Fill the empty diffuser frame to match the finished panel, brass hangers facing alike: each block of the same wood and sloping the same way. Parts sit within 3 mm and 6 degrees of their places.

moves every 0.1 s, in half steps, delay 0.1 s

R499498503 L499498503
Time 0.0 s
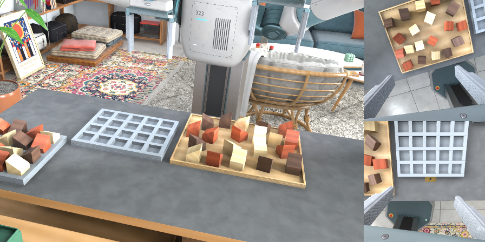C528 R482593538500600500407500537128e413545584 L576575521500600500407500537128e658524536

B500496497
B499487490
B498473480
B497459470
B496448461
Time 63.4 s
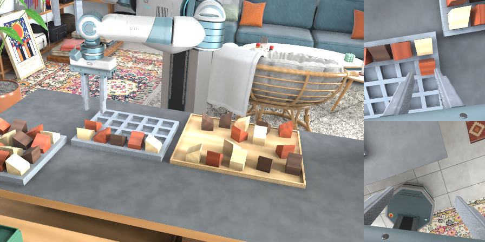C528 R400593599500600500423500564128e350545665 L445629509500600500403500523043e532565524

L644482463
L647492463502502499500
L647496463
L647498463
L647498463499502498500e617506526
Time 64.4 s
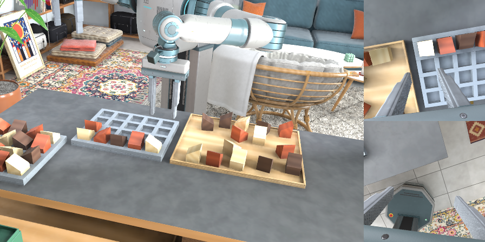C528 R400593599500600500423500564128e350545665 L498626495500600500403500525056e575567532

L648498462
L647498463
L647496463499502498500
L647496463
L649498464499502498500
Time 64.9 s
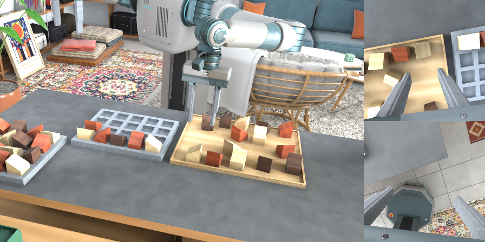C528 R400593599500600500423500564128e350545665 L530626486499600500404499526056e596571542

L649498464
L648498462499502498500
L647496463
L647498463499502498500
L647502463
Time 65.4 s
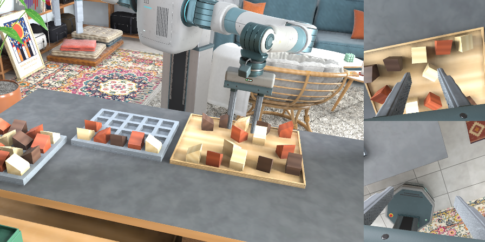C528 R400593599500600500423500564128e350545665 L556626480499600500404499527056e604573549

L647512463499502498500
L643522466
L627534469499502498500
L606540474
L576540482
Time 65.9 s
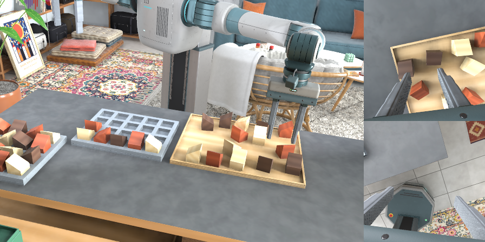C528 R400593599500600500423500564128e350545665 L583629473499600501404499529056e609574553

L550532490
L527520495
hold
hold
hold
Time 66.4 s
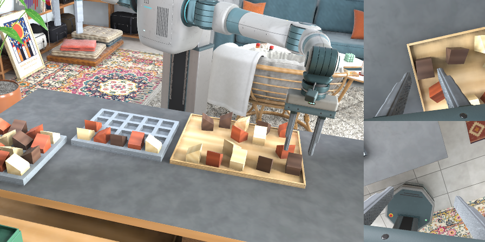C528 R400593599500600500423500564128e350545665 L594635470499600500404499529056e610574554

hold
hold
hold
L498496504
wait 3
L494508499500498500500
L491520496500494500500
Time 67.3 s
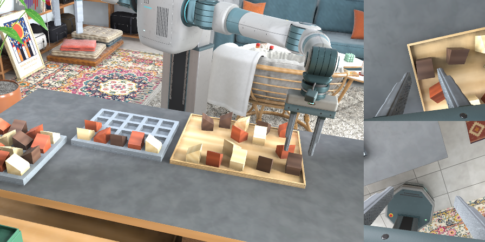C528 R400593599500600500423500564128e350545665 L594635470500600500404500529056e610574554

L491544496
L494560499
L498558501
L501546502
L499526503
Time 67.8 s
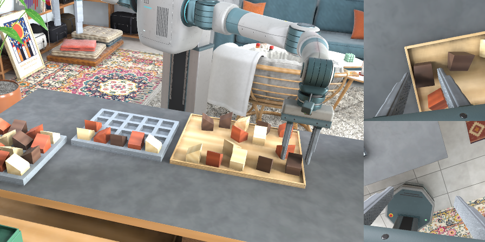C528 R400593599500600500423500564128e350545665 L593644469500600500404500526056e609575553

hold
hold
hold
hold
L501496502500500500471
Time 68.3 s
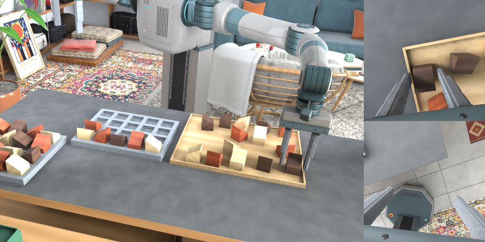C528 R400593599500600500423500564128e350545665 L593647469500600500404500526056e609576553

hold
hold
hold
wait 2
L499482503
L499462503
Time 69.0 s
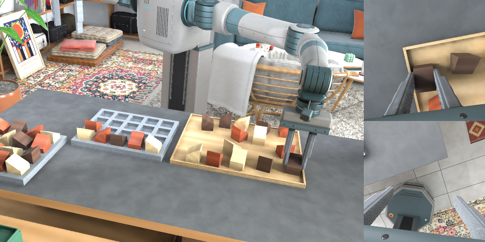C528 R400593599500600500423500564128e350545665 L593647469500600500404500526039e609576553

L499424503
L494396506
L470384512
L440392521
L406420530
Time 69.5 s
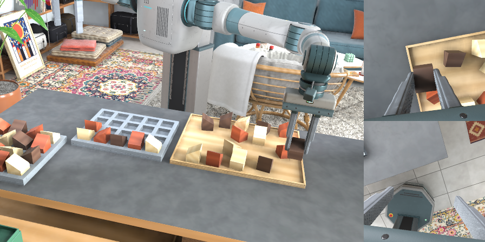C528 R400593599500600500423500564128e350545665 L589630470499600500404500526039e609574553

L381450536502498499500
L365474541
L358488543
L354494545
Re501502497 L354498545e465494470
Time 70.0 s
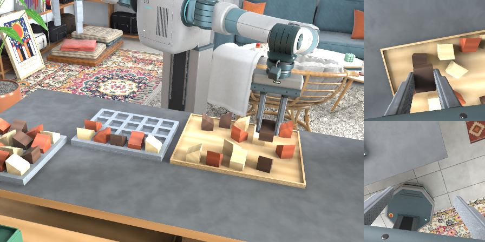C528 R400593599500600500423500564128e350545665 L565624476501600500403501525039e605573549

L354498545501498502500
L353498544
L354496545
L354498545
L354498545
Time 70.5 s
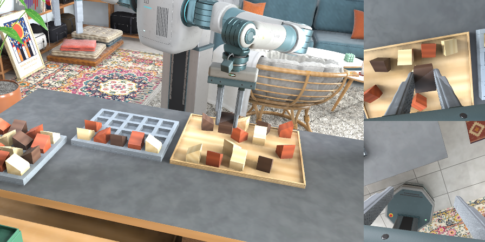C528 R400593599500600500423500564128e350545665 L536624484501600500403501524039e596572543

L354498545
L353498544e418492454
L353496544e411488454
L353496544498498501500
L354496545
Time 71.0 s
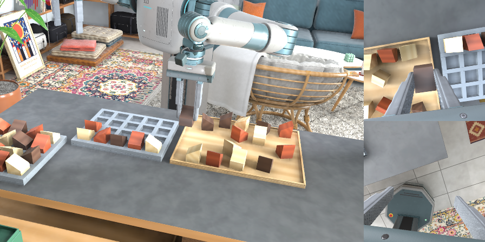C528 R400593599500600500423500564128e350545665 L511624491501600500403500525039e584571535

L356496544
L356498544
L356498544501498502500
L354502545e379492471
L356508544
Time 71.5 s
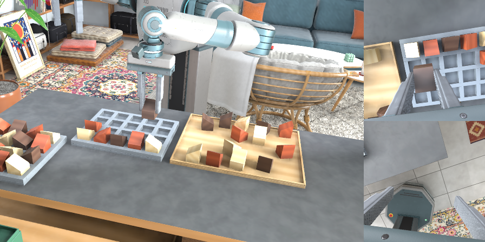C528 R400593599500600500423500564128e350545665 L480624500500600500403500523039e560570526

L359516542
L373526538
L392532534
L421534525
L448528518
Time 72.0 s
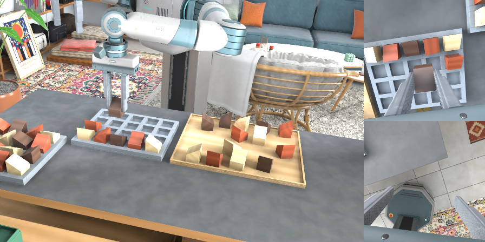C528 R400593599500600500423500564128e350545665 L456629506501600500403500523039e539571524

L472516512
hold
hold
L499500503
hold
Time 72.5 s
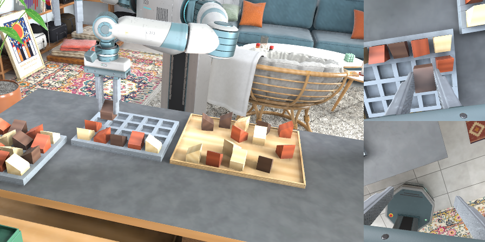C528 R400593599500600500423500564128e350545665 L453632507500600500403500523039e536572523

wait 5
L502498503
hold
hold
hold
L501508502
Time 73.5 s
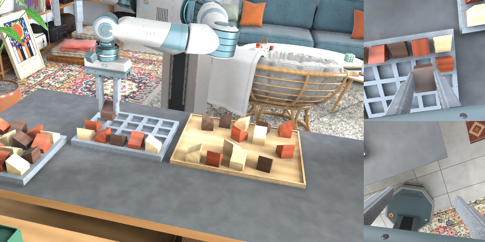C528 R400593599500600500423500564128e350545665 L453632507500600500403500523039e536572523

L503522501500498500500
L503544501
L501560502
L501560502
L499550503
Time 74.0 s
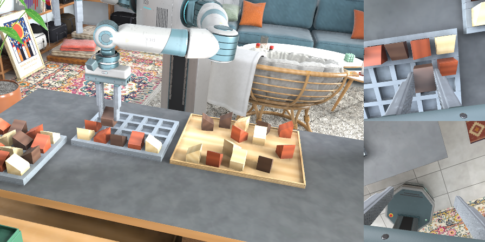C528 R400593599500600500423500564128e350545665 L453639507500600500402500522039e537575523

L501536502e493514500
L501528502
L501522502
L501518502
L501512502
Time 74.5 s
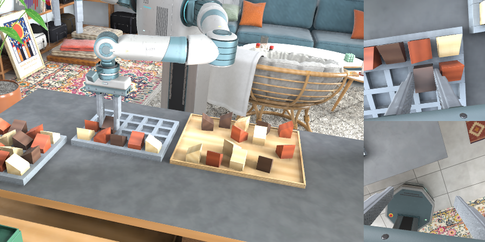C528 R400593599500600500423500564128e350545665 L453646507500600500402500522039e537579523

hold
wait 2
L500500504500500500510
L500500504500500500504
hold
hold
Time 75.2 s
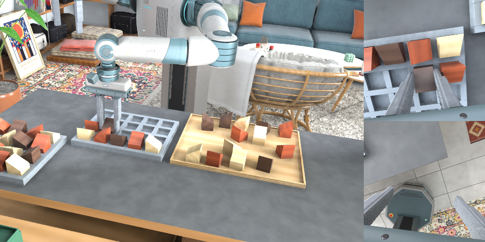C528 R400593599500600500423500564128e350545665 L453647507500600500402500522041e537579523

hold
hold
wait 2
L501480502
L501458502
L501418502
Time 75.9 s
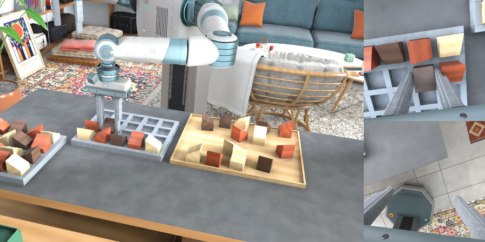C528 R400593599500600500423500564128e350545665 L453646507500600500402500522043e537579523

L511390503500502500500
L543386504500506500500
L585402504499514498512e571456505
L624436506499520498500e608470511
L645464507500524500500
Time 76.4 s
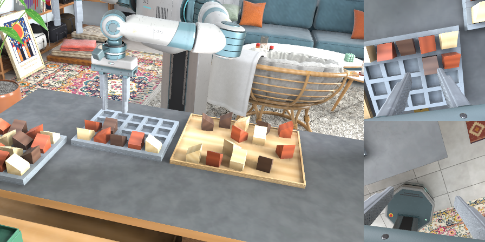C528 R400593599500600500423500564128e350545665 L463627507500600499404500527055e546570524

L655484508502528499500
L658494508502528499500
L658496508502530499500
L659498510502530499500
L659498510501530497500
